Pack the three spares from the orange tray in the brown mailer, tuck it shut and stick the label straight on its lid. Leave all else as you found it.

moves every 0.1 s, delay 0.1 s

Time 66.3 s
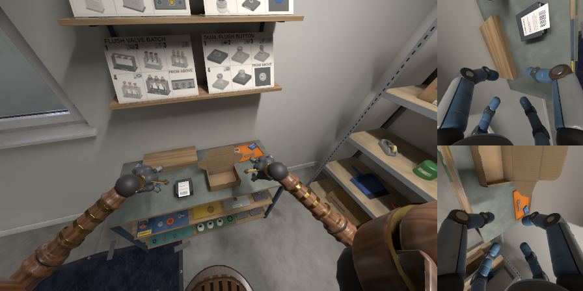C544 R562678390502574567560445558084t500443679i546500679m500546679r454500679e629651268 L404670369484574566559561447082t500556679i545500679m500454679r455500679e352640243

Rt500513499i494500499m500494499r506500499 Lt500487500i487500500m500513500r513500500
Rt500513500i495500500m500495500r505500500 L500500500500500500500t500487500i487500500m500513500r513500500
Rt500508500i499500500m500499500r501500500 Lt500487499i494500499m500507499r506500499
Rt500505498i488500496m500488496r512500496 Lt500487499i494500499m500507499r506500499
Rt500502500i499500500m500499500r501500500 Lt500496500m500503499
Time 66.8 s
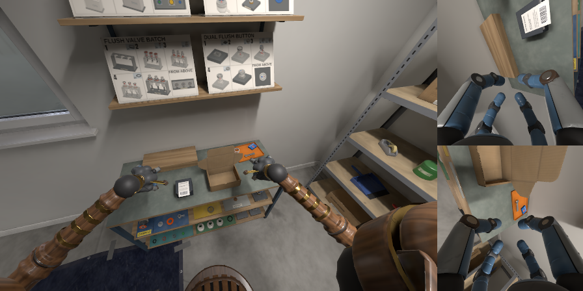C544 R562678390503573568559444558056t500461679i537500679m500537679r463500679e629651267 L404670368483573566558562446045t500535679i529500679m500471679r471500679e352639242

R500499498t500504499i494500498m500494498r506500498 Lt500495497i487500495m500513495r513500495
R501499498t500511496i487500494m500488494r513500494 L500498498t500498500i498500500m500501500r501500500
R501499498t500501500i503500501m500503501r497500501 Lt500496501i501500501
Rt500498502i507500503m500507503r493500503 Lt500499502
Lt500499500i499500500m500501500r501500500
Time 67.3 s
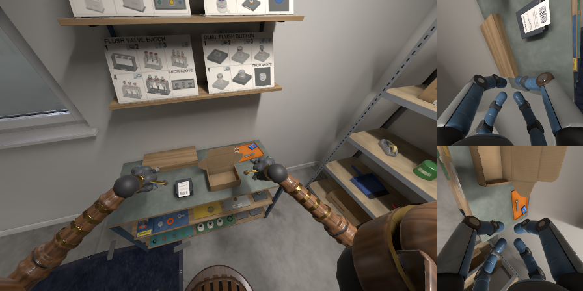C544 R562678389503573568559444558041t500468677i528500676m500528676r472500676e630651267 L404669368483573566558562447033t500528679i524500678m500475678r476500678e351639242

Lt500491496i487500494m500514494r513500494
L501500499t500498500i501500500m500499500r499500500
R500504499e502503503 L501504499e498502502
R500511499e502510503 L500511498e497509501
R500517499e500518502 L500517499e499517500
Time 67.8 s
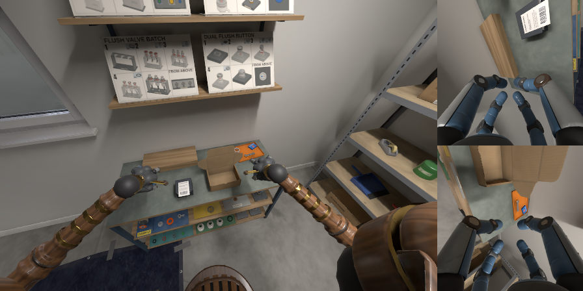C544 R562678390503573568559444557052t500464679i535500679m500535679r465500679e630649267 L404670368483573566558562447030t500525679i524500678m500476678r476500678e351638242

R501522499e499521500 L500522499m500499501r499500501e501521499
R501524499e499521499 L500524499e501522499
R500521499e499521500 L500521499e501521500
R500518499e499520501 L500518499e500520501
R500518499e500520502 L500518499e500519501
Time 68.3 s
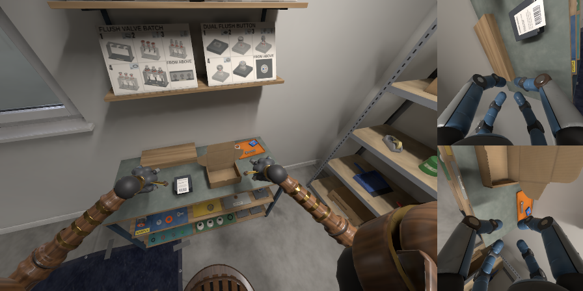C544 R562680390503573568559444558052t500464679i535500679m500535679r465500679e630649267 L404671368483573566558562447032t500526679i525500678m500474679r474500679e351638242

R500520499e500520501 L501520499e500520501
R500519499e500520501 L501519499e500519501
R500518498e500519501 L500517499e500519501
R500517498e500519502 L500517499e500519501
R500517499e500520502 L500518499e499519501
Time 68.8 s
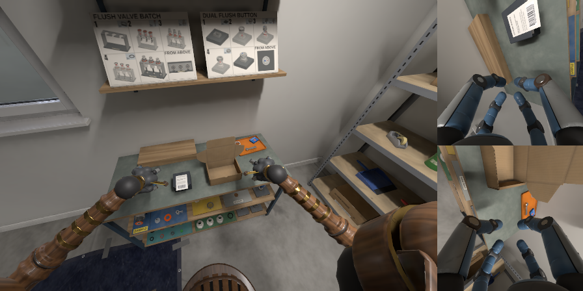C544 R562680389503573568559444558052t500464679i535500679m500535679r465500679e630649267 L404671368483573566558562447032t500526679i525500678m500474679r474500679e351638242

R500514499e500519503 L500515499e498518502
R500508499e501514504 L500508499e498513503
Re500506503
hold
hold
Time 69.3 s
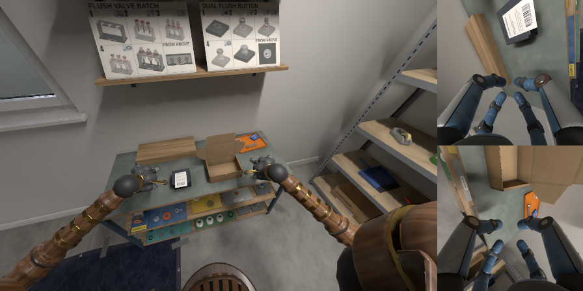C544 R562678389503573569559444557052t500464679i535500679m500535679r465500679e630650267 L404669368483573566558562447032t500526679i525500678m500474679r474500679e351638242

hold
hold
B501498501
B505491504
B510482509
B515473514
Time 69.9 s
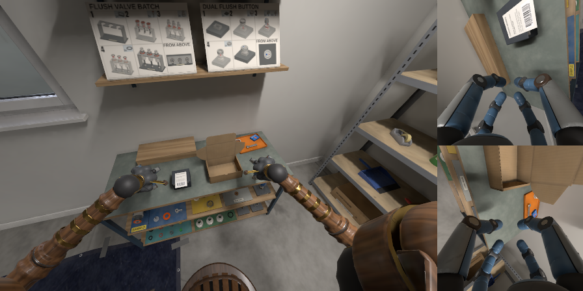C544 R563677390503573569559443557052t500464679i535500679m500535679r465500679e631650268 L404669369483573566558562447032t500526679i525500678m500474679r474500679e352638243

B520464517
L503499500 B524457521
B527451524
B529447526
B531444528
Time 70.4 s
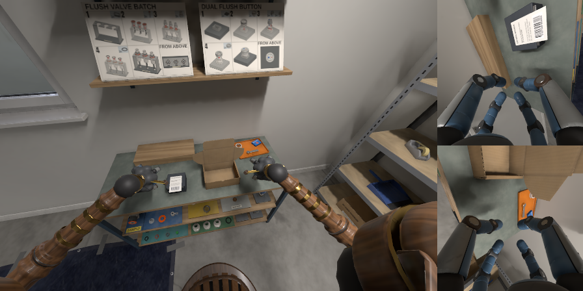C544 R563678390503573568559444557052t500464679i535500679m500535679r465500679e630650268 L404669369483573566558562446032t500526679i525500678m500474679r474500679e351639243

B532443529
B532444528
B531446527
B529449525
B526453523
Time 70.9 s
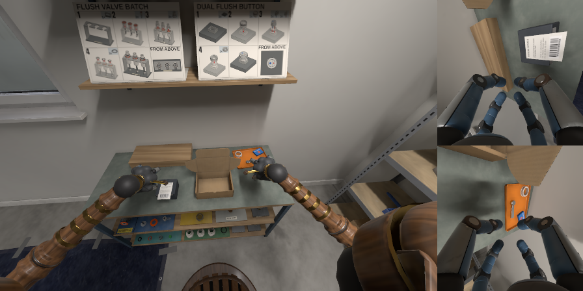C544 R562678390503573568559444558052t500464679i535500679m500535679r465500679e629650267 L404669368483573566558562446032t500526679i525500678m500474679r474500679e350638242

B522459520
B518467517
B513476512
B508485507
hold
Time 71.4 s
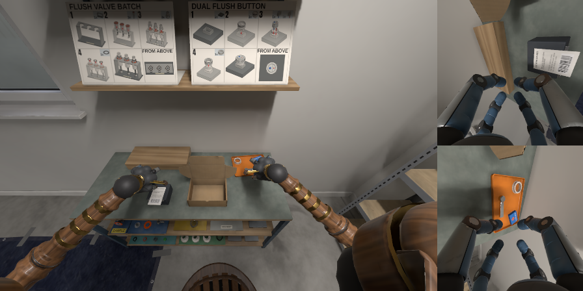C544 R561678389503573568559444558052t500464679i535500679m500535679r465500679e629650267 L403669368483573566558562447032t500526679i525500678m500474679r474500679e350638241

hold
hold
hold
R502501501
hold
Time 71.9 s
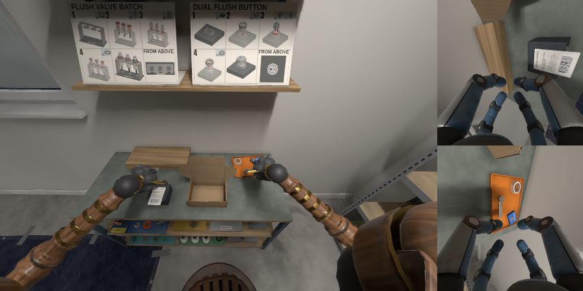C544 R562678390503573569559444557052t500464679i535500679m500535679r465500679e631650268 L404669368483573566558562447032t500526679i525500678m500474679r474500679e351638243

hold
hold
hold
hold
R500505508
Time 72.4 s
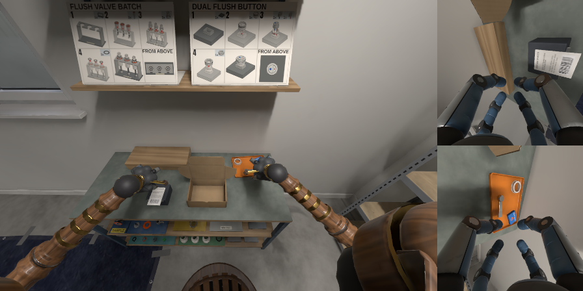C544 R562678390503573568559444558052t500464679i535500679m500535679r465500679e630650267 L404669368483573566558562447032t500526679i525500678m500474679r474500679e351638243

R501512518
R500515523496500500500
R500517525491500501500e494495534
R500518525487500501500
R501518524486499500500
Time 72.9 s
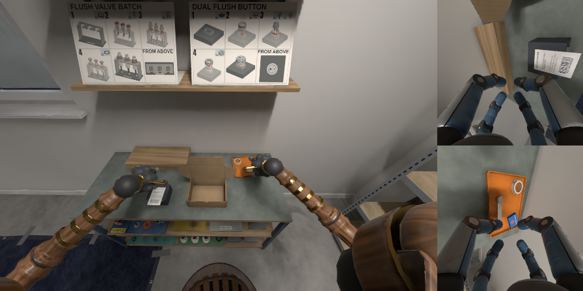C544 R562685399503578563560448561052t500464679i535500679m500536679r465500679e627650277 L404669368483573566558562447032t500526679i525500678m500474679r474500679e351638243

R501519522485499500500
R501519520485500501500
R500520518485500501500e490484540
R501521515485500500500e489484538
R501520510487500500500e487488531
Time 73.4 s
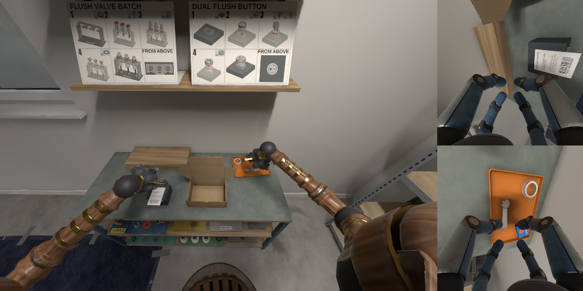C544 R563697411501593538560469574052t500464679i535500679m500536679r465500679e623643300 L404669368483573566558562447032t500526679i525500678m500474679r474500679e351638242

R500517505490500501500e489492522
R500509502494500501500
R501502500
hold
hold
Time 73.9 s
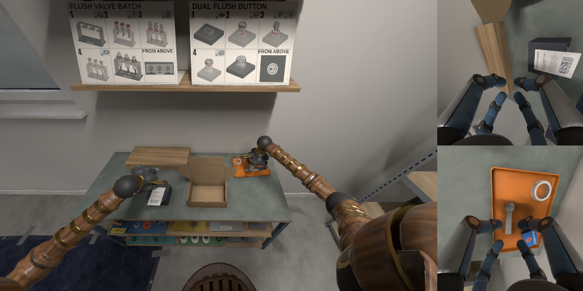C544 R563705413500598522560482578052t500464679i535500679m500536679r465500679e618639309 L404669368483573566558562447032t500526679i525500678m500474679r474500679e351638242

R500510503495501500500
R499520507489503500500
R498525509486503500500
R498524508487502501500
R499519504492502501500
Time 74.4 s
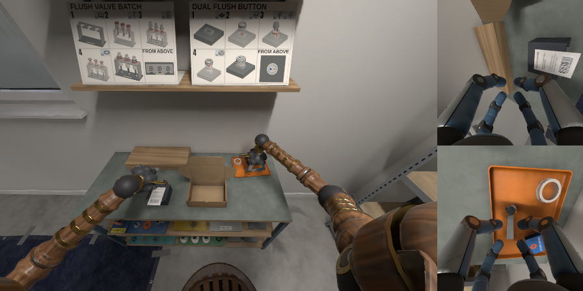C544 R563713416501600508562493578052t500464679i535500679m500536679r465500679e612636318 L404669368483573566558562446032t500526679i525500678m500474679r474500679e351638242

R500515500497501500500
R501513499e493500505
R501512499e495500503
R500507499
hold
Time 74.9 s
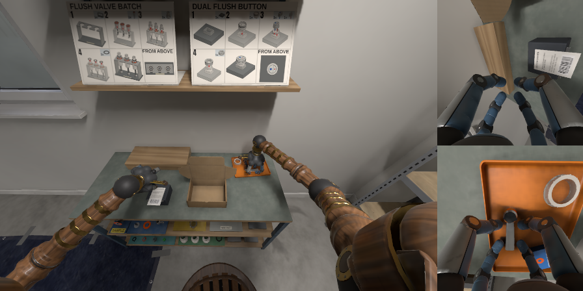C544 R562722417500600500564500577052t500464679i535500679m500536679r465500679e606636323 L404669368483573566558562447032t500526679i525500678m500474679r474500679e351638242

hold
Rt500503500i497500500m500497500r503500500
Rt500509500i492500500m500491500r509500500
Rt500512500i488500500m500488500r512500500
Rt500512500i488500500m500487500r513500500
Rt500512500i487500500m500487500r513500500
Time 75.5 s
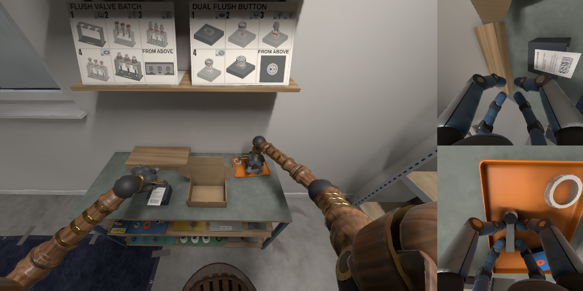C544 R562723417500600500563500577037t500472679i529500679m500529679r471500679e606636323 L404670368483573566558562447032t500526679i525500678m500474679r474500679e351638242

Rt500505500i495500499m499497499r503501499
Rt500504496i492499494m499491494r509501494
Rt500509493i486498490m499484490r515502490
Rt500511492i483498489m499480488r519502489
Rt500510494i484497491m497484491r516504491
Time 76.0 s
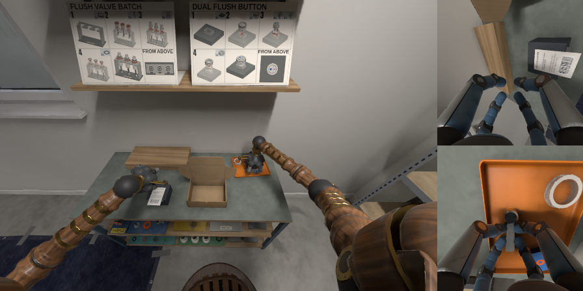C544 R562723417500600500563500577026t500478678i523502678m502523679r477498678e606636323 L404670368483573566558562447032t500526679i525500678m500474679r474500679e351638242

Ri485495492m494486493r513506493
Ri485493493m493488494r511508494
Ri485493492m492488494
R500498499
R500489499i485491492m492487493r512509494
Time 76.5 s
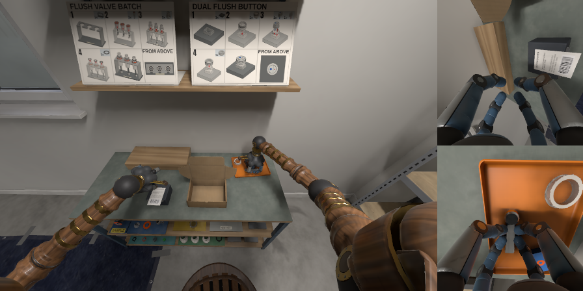C544 R562723417500600500563500577021t500480677i522503678m504521677r480496677e606636323 L404670368483573566558562447032t500526679i525500678m500474679r474500679e351638242

R501479498
R502471489501497500500i485490492m491487493r512510494
R502469480502493501500e522498487
R499469472503488501500i486489492r512511493
R496471466504485500500
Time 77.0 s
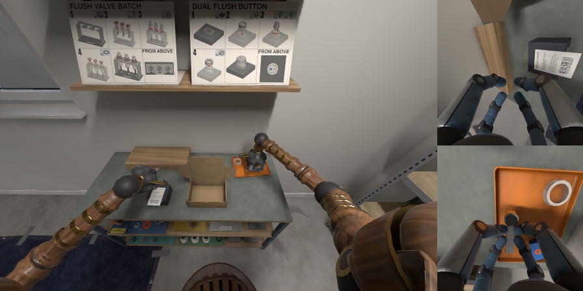C544 R562711412500600503559498580021t500480677i521503677m504521677r480496677e613635318 L404669368483573566558562446032t500526679i525500678m500474679r474500679e351638241

R490475463504484500500t501508496i486487492m490487493r512512493
R486479462504483500500e517501480
R482482462504483500500e515500483
R480484462504484499500t501509495i486488492m488487493r512513493e512501485
R477487462504484499500e509502487
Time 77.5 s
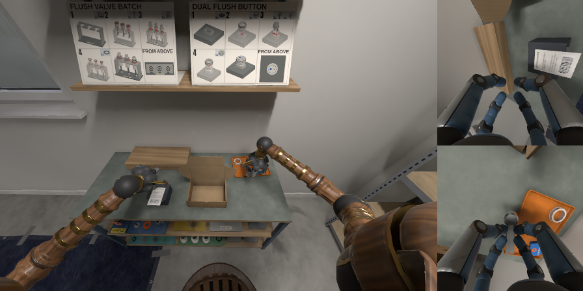C544 R556698394498599512533489594022t500479677i521503677m504521677r480497677e624637305 L404669368483573566558562447032t500526679i525500678m500474679r474500679e351638242

R475489463504483499500e507501490
R472491464504483499500e504500493
R470492465504483499500e502500496
R468494467503483499500e499500502
R466496469502483499500t501509495m487487493e496499508
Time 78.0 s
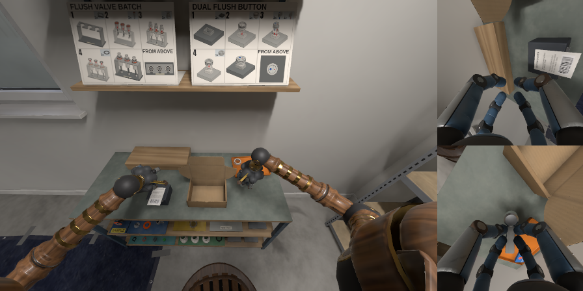C544 R542692375495598521501479598022t500480677i521503677m504521677r480497677e628638299 L404669368483573566558562447032t500526679i525500678m500474679r474500679e351638242

R463497472501483499500t501509495e491499514
R460499476500483499500t501509495e485499520
R458501481500483499500t501509495e480500524
R456503486500483498500t501509495e475499529
R455505492500483498500t501509495e470498533
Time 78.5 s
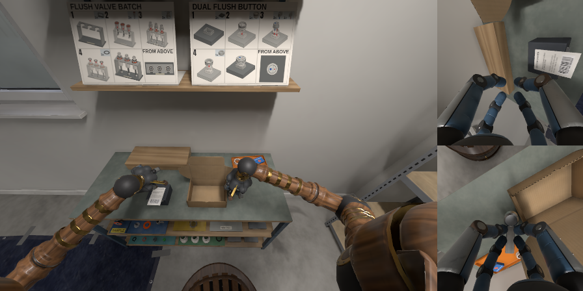C544 R520691361491597521469477592022t500480677i521503677m503521677r480497677e622638307 L404669368483573566558562447032t500526679i525500678m500474679r474500679e351638242

R455506500500484498500t502509495e467496533
R457507508500484498500t502509495
R460507513501484498500t502509495
R469506514501487498500t502509495
R480504513501490499500t502509495
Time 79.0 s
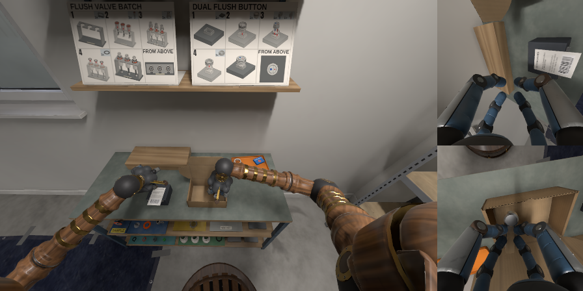C544 R496696362490598518441480578022t500480677i521503677m503521677r480497677e604635325 L404670368483573566558562447032t500526679i525500678m500474679r474500679e351638242

R491502508t502509496
Rt502509496
Rt502509495
R502499499t502509495
Rt502509495
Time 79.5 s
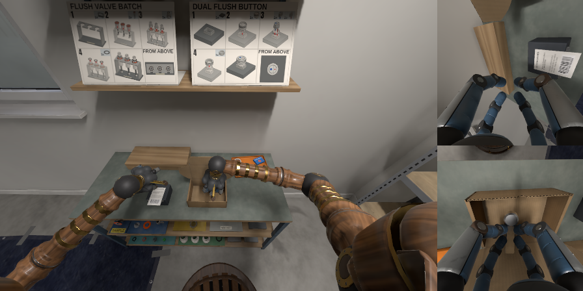C544 R490697366490598518434480572022t500480677i521503677m503521677r480497677e599634329 L404670368483573566558562447032t500526679i525500678m500474679r474500679e351638242

Rt502509495
Rt502509495
R502500500t502509495
Rt502509495
R501499500t502509495
Rt502509495
Rt502509495
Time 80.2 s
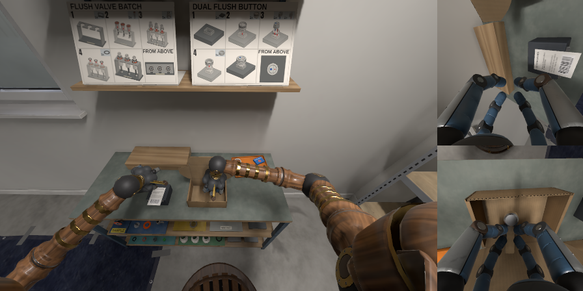C544 R490697367489598518434480572021t500480677i521503677m503521677r480497677e599634329 L404670368483573566558562447032t500526679i525500678m500474679r474500679e351638242

R502504500498499498500t502509495
R504512503493498495500t502509495
R504520505490498494500t502509495e485495512
R504525506489499494500t502509495
R504529504491499495500t502509495
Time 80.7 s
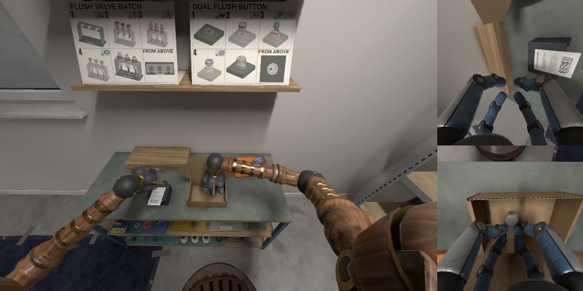C544 R492704368496600507431492572021t500480677i521503677m503521677r480497677e595632332 L404669368483573566558562447032t500526679i525500678m500474679r474500679e351638242

R503532501495499497500t502509495
R502530499t502509495
R501523499t502509495
R501516499t502509495e497504498
R501512499t502509495e498502499
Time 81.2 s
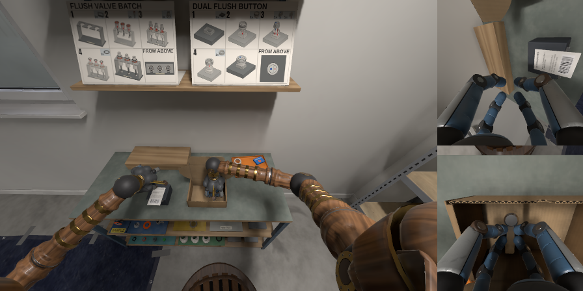C544 R493719369500600500431501572021t500480677i521503677m503521677r480497677e589636331 L404669368483573566558562447032t500526679i525500678m500474679r474500679e351638242

R501508500t501505498i493496497m496493497r506504497e498502499
R501503499t500501500i499500500m500499500r501500500
R501500499t500499500i501500500m500501500r499500500
Rt500498500i502499500m499502500r498501500
Rt500498499i502498499m499502499r497502499
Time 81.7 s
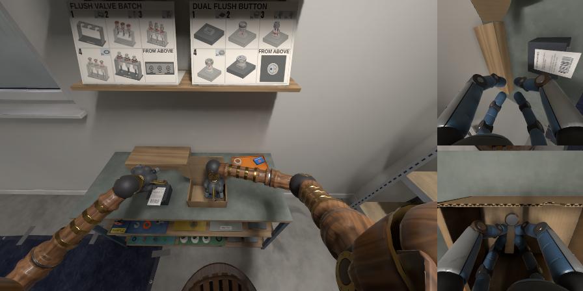C544 R493722369500600500431500572024t500479678i523505678m505522678r479495677e589637331 L404669368483573566558562447032t500526679i525500678m500474679r474500679e351638242

Rt500497500i503498500m499503500r497501500
Rt500493500i507497500m497507500r493503501
Rt500493501i507497501m497507501r493503502
Ri505498501m497505501
Rt500498501
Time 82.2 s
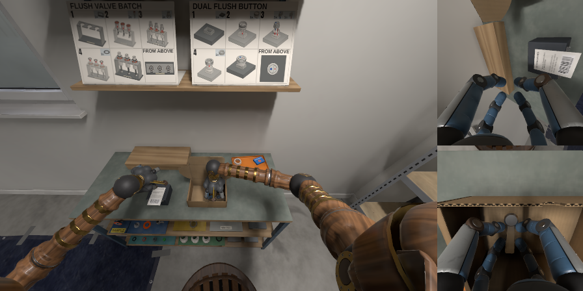C544 R493722369500600500431500572039t500471678i530501678m502529678r472499678e589637331 L404669368483573566558562447032t500526679i525500678m500474679r474500679e351638242

Rm499501501
Rr499501500
Ri500499500
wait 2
R501487499
R502473498t500497500i503500500m500503500r497500500
R506463496t500491500i509500500m500509500r491500500
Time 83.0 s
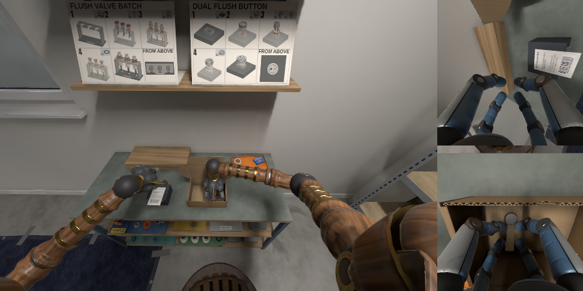C544 R493719368500600500431500572042t500469679i531500678m500531679r469500678e589636331 L404669368483573566558562447032t500526679i525500678m500474679r474500679e351638242

R512457492t500486500i514500500m500514500r486500500e516485505
R521454488501501501500t500483500i517500500m500517500r483500500e526484501
R529455487504502502500t500485500i516500500m500516500r484500500
R534457487507503503500
R538459491511504504500
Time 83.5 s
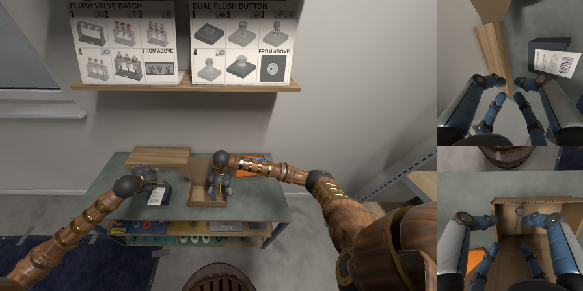C544 R503695364497600506432494573082t500449679i550500678m500550679r450500678e602630330 L404669368483573566558562447032t500526679i525500678m500474679r474500679e351638242

R542463497513504505500
R544468503514505504500e547487471
R546475512514505503500
R547483520514505501500
R545491526515506500500
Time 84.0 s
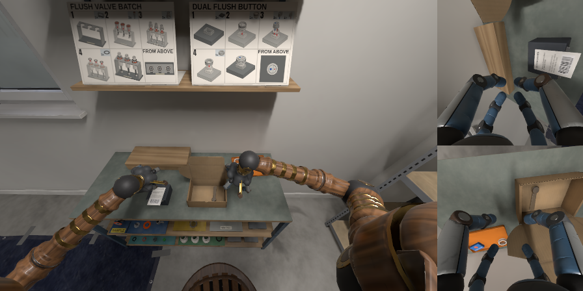C544 R526677367491594532440470574088t500446679i554500678m500554679r447500678e628624315 L404669368483573566558562447032t500526679i525500678m500474679r474500679e351638242

R542497530516506500500e528495468
R539504534517505500500e522498469
R536508536516505500500e515503472
R534512538513505499500e508505481
R532514540508505499500e502504492
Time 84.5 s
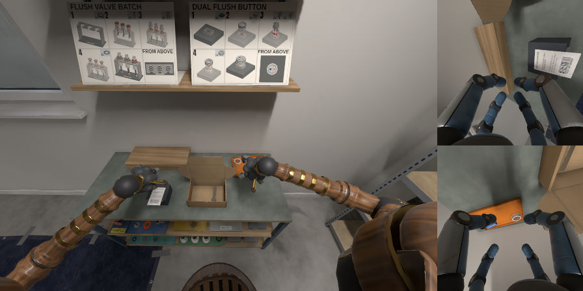C544 R548678387496581558447449568088t500446679i554500678m500554679r446500678e642623297 L404669368483573566558562447032t500526679i525500678m500474679r474500679e351638242

R529516542501505499500e497499506
R528518544495506499500e493494519
R526519546491505500500e489489530
R524519546488505501500e486486536
R522518546486505502500
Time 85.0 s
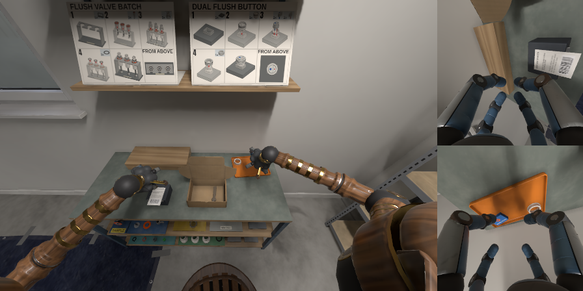C544 R564689411503585553454454576088t500446679i554500678m500554679r446500678e640621302 L404669368483573566558562447032t500526679i525500678m500474679r474500679e351638242

R520518546485505502500
R518517543486504502500
R515515540488504502500
R511511533490503502500e469489535
R507507525492502501500
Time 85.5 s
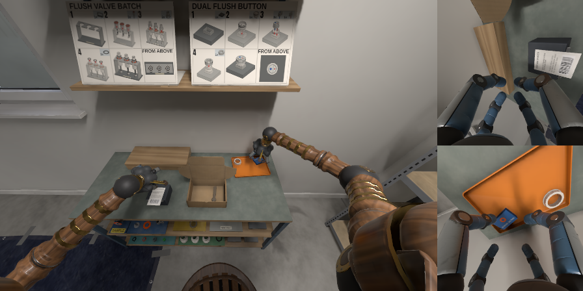C544 R575699434503596528462475589088t500446679i554500678m500554679r446500678e626614323 L404669368483573566558562446032t500526679i525500678m500474679r474500679e351638242

R504503514496501500500
R501501504
hold
hold
hold
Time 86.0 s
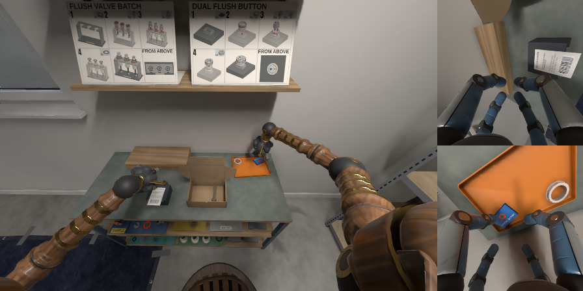C544 R576701440502597522463480591088t500446679i554500678m500554679r446500678e619611331 L404669367483573566558562447032t500526679i525500678m500474679r474500679e351638242

hold
hold
R498499498
hold
hold
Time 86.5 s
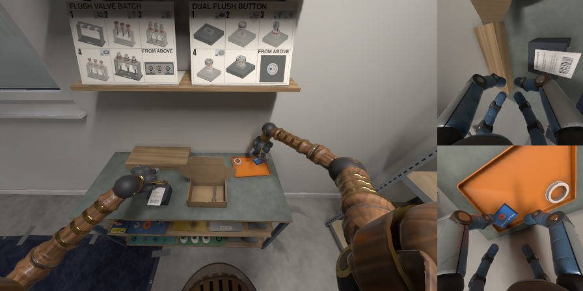C544 R576701439502597523463480591088t500446679i554500678m500554679r446500678e619611331 L404669368483573566558562446032t500526679i525500678m500474679r474500679e351638242

R502509503495499504500
R503518507491497507500
R502521508490496507500
R502519507490496507500
R502517505492496506500
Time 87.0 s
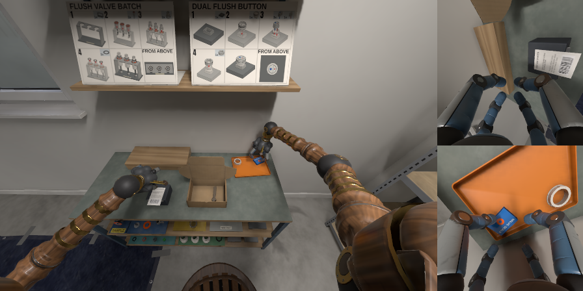C544 R576709442492599509460488591088t500446679i554500678m500554679r446500678e610613336 L404669368483573566558562446032t500526679i525500678m500474679r474500679e351638242

R502516502495497504500
R501515501497499502500
R500513499
R500510498
R500505497
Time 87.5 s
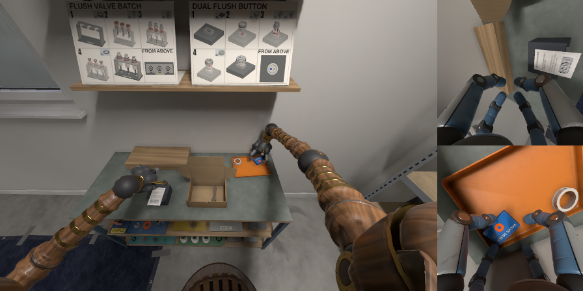C544 R577718443486599501458493591088t500446679i554500678m500554679r446500678e595614343 L404669367483573566558562447032t500526679i525500678m500474679r474500679e351638241

R498500496
R496498494
R494498492
R494499491
R494499492
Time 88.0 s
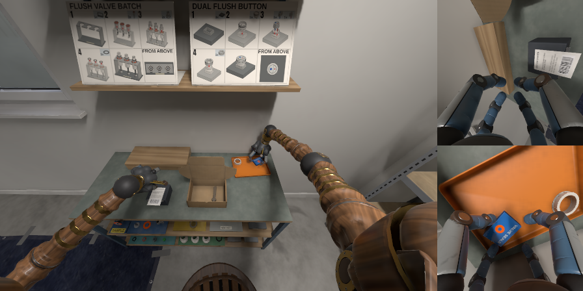C544 R575719441487599501458493591088t500446679i554500678m500554679r446500678e597616342 L404669367483573566558562447032t500526679i525500678m500474679r474500679e351638241

R495499492e503499499
R497499493500500499500
R502499494500499496500
R506500494499500493500
R507501493499500491500
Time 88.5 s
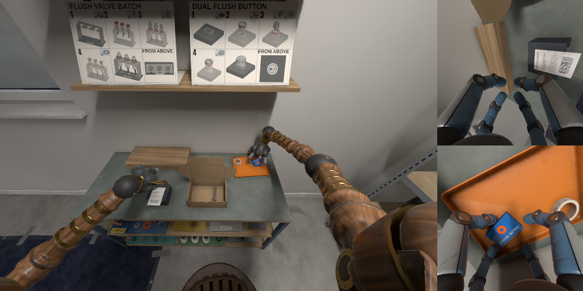C544 R574719438491600501457495590088t500446679i554500678m500554679r446500678e601616339 L404669368483573566558562447032t500526679i525500678m500474679r474500679e351638242

R505500494499500492500
hold
hold
R500500498
hold
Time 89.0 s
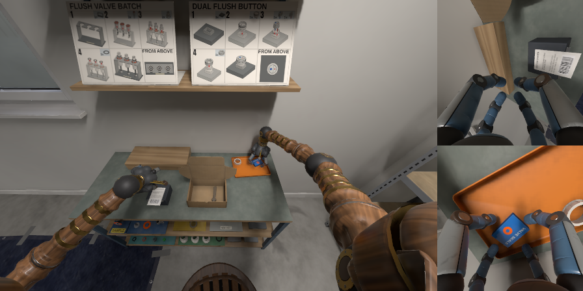C544 R576719436500600500458500591088t500446679i554500678m500554679r446500678e601615340 L404669367483573566558562447032t500526679i525500678m500474679r474500679e351638242

hold
hold
R500498498
hold
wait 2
R501502498500495500500
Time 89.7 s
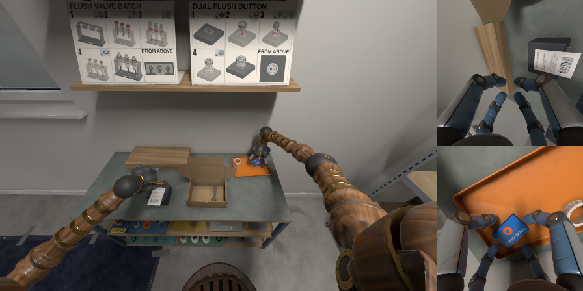C544 R576719436500600500457500591088t500446679i554500678m500554679r446500678e601615340 L404669367483573566558562447032t500526679i525500678m500474679r474500679e351638242

R500505498500491500500
R500506498500494500500
R500504498
R500501499
hold
